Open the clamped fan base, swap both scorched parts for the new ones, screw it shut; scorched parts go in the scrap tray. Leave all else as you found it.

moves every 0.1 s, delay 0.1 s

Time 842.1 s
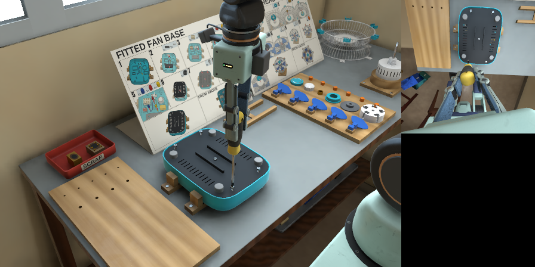C536 R515612409500600500559500580031e560492354

R498501500500558500500
R498501501500558500500
R499501501500558500500
R499501501500558501500
R499501501500558500500
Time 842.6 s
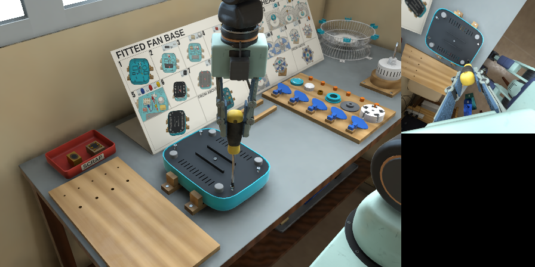C536 R514612410500600500599500485031e560492354

R499501501500558500500
R500501502500558500500
R500501502500557500500
R500500502500554500500
R500497501501534500500
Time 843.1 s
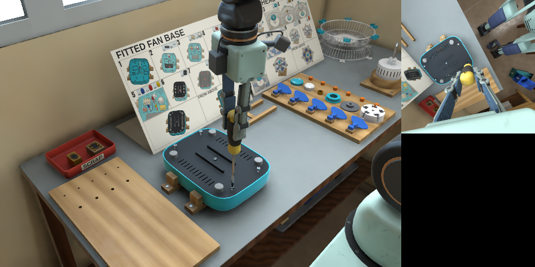C536 R514612410500600500534500406031e559492354

R500494500501508500500
R500494499500478500500
R500497499500454500500
R500499499500444500500
R500500498500442499500
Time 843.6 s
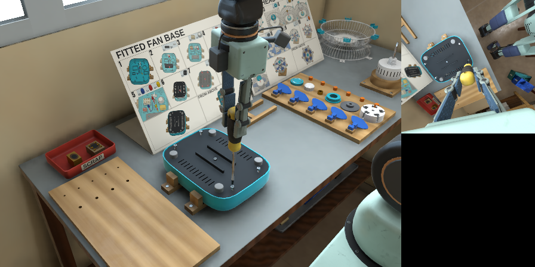C536 R514610410499600500556501417031e560492353

R500500498500442499500
R501500499500443500500
R502499499500443500500
R502500499500441500500
R502500499500442499500
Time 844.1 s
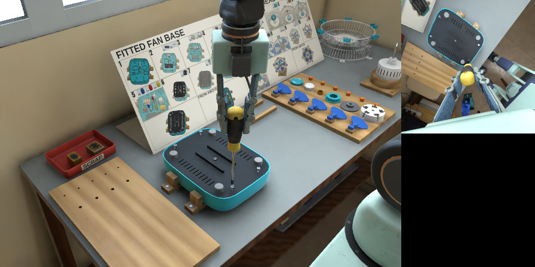C536 R514610409499600500599501511031e561491353

R502500500500443499500
R501500501500443499500
R501500501500443499500
R501500501500441500500
R502499501500441500500
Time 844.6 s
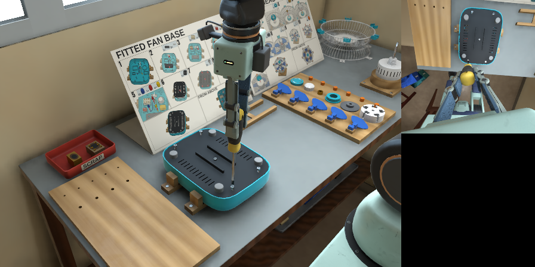C536 R515610410500600500538500593031e561491353

R501499501500441500500
R500500502500441499500
R500500502500443499500
R500500502500442500500
R500500501500442500500
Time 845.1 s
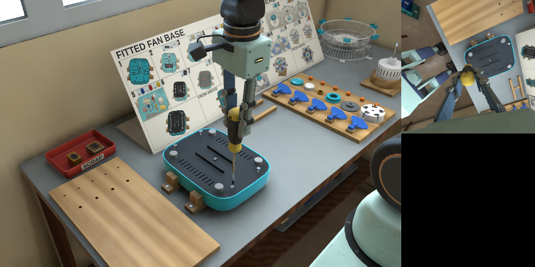C536 R515610410501600500436500576031e561491353

R499500501500441500500
R498501501500442500500
R499502501500446500500
R500504501500466500500
R500505500500487500500
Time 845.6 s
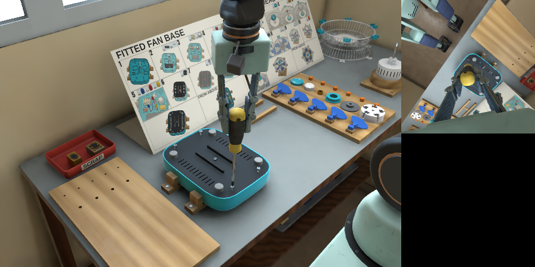C536 R515611411500600500401500485031e561492354

R500504500
hold
hold
R500501500500524500500
R501502499500548500500
R501502499500558500500
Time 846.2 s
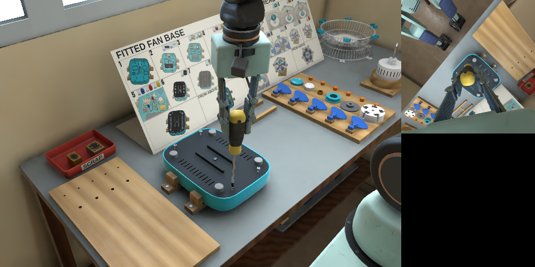C536 R515612411500600500400500493031e560492355

R501502499500559500500
R501502499500558500500
R500502498500559500500
R500502498500558500500
R500502498500559500500
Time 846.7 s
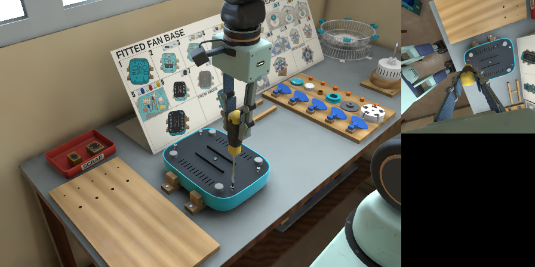C536 R515612410500600500456500590031e560492354

R500502499500559500500
R499502499500558500500
R498502499500559500500
R499502499500559500500
R499502500500560501500
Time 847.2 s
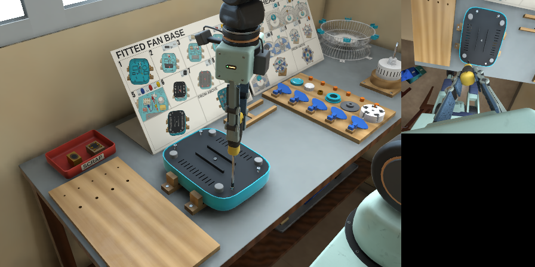C536 R515612409500600500559500581031e560492354

R499502500500558501500
R498502500500558500500
R498502501500558500500
R498502501500560500500
R499502501500560500500
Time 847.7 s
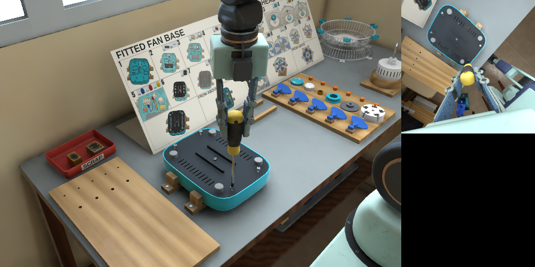C536 R514612410500600499599500486031e559492354

R499502501501559500500
R500502501501559501500
R500502502500559501500
R500501502500555500500
R500498501500535500500
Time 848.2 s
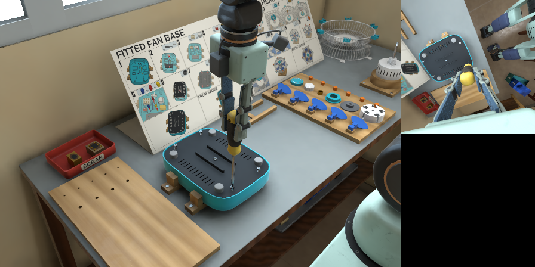C536 R514612410499600500544500410031e559492354

R500494500501509500500
R500494499500478500500
R500497499500454500500
R500500499500445500500
R500500498500443500500
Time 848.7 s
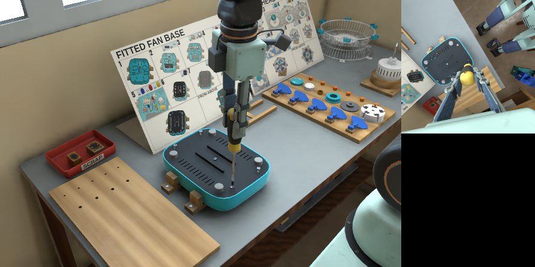C536 R514611410500600500556500417031e560492353

R500500498500441499500
R501499499500442499500
R502500499500443500500
R502500499499441500500
R502500499500442499500
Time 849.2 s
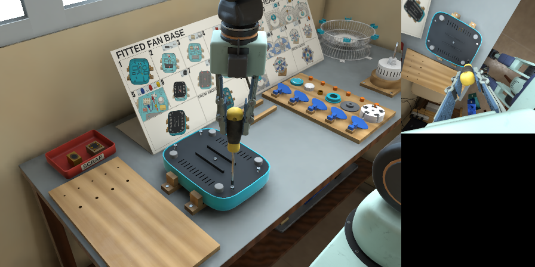C536 R514611409499600500599501510031e560491353

R501500500500441499500
R501500500500442500500
R502500501500441500500
R502499501500442500500
R501499501500441499500
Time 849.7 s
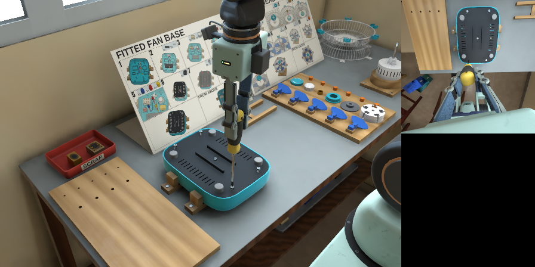C536 R515611409500600500547500588031e560491353

R500500502500442499500
R500500502500441500500
R500500502500443500500
R500500501500443500500
R500500501500443500500
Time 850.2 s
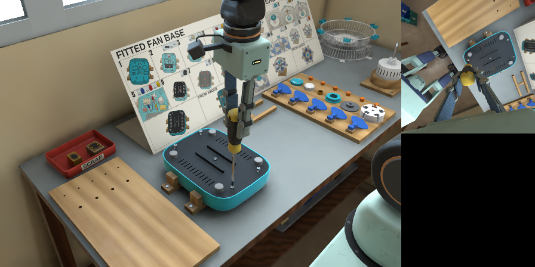C536 R515611410500600500443500582031e560491353

R500500502500441500500
R499500502500442500500
R498502501500446500500
R499504500501466500500
R500506500501488500500
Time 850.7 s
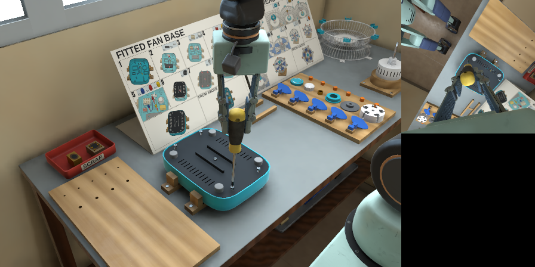C536 R515611411500600500400500490031e560492354

R500504500500498500500
hold
hold
hold
R501502500500524500500
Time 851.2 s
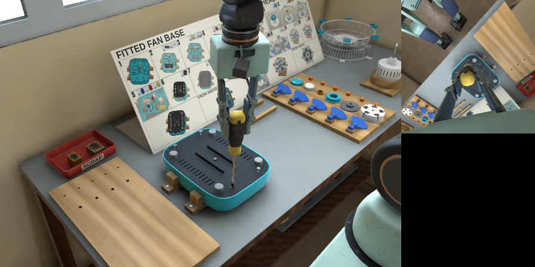C536 R515612411500600500402500480031e560492355

R502502499500548500500
R502502499500557500500
R501502498500560500500
R501502498500559500500
R500502498500559500500
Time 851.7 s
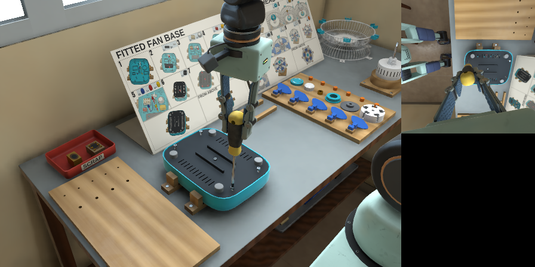C536 R515613410500600500422500562031e560492354

R500502498500560500500
R499502498500559500500
R500502499500559501500
R499502499500559501500
R499502499500559500500
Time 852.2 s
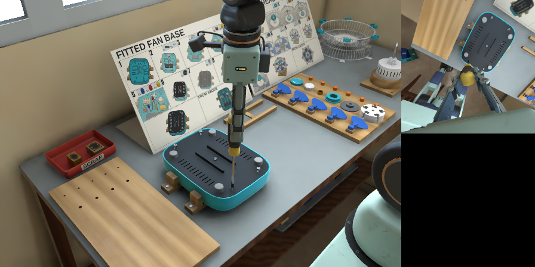C536 R515613410500600500519500598031e560492354

R498502499500560500500
R499502500500559501500
R499502500500559501500
R498502501500558500500
R498502501500559500500
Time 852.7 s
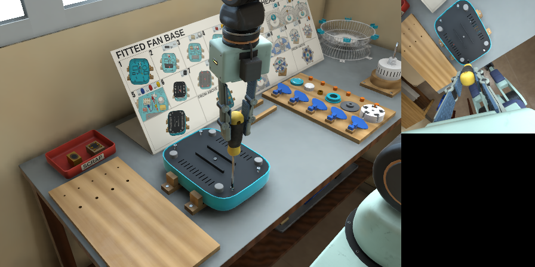C536 R514613409500600500596500528031e559492354

R499502501500559500500
R499502501501559501500
R499502501501559500500
R499502502500560500500
R500502502500559501500
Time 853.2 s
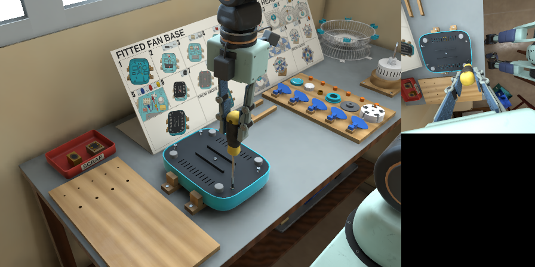C536 R514613410500600500562500422031e558492354

R501501502501555501500
R500497501501535500500
R500494501500510500500
R500495500500479500500
R500498498500455500500
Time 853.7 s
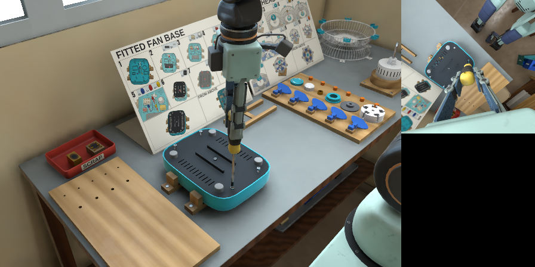C536 R514611411500600500521500402031e559492353

R500499498500444499500
R500499498500442499500
R501500499500443500500
R501500498500442500500
R501500498500442500500
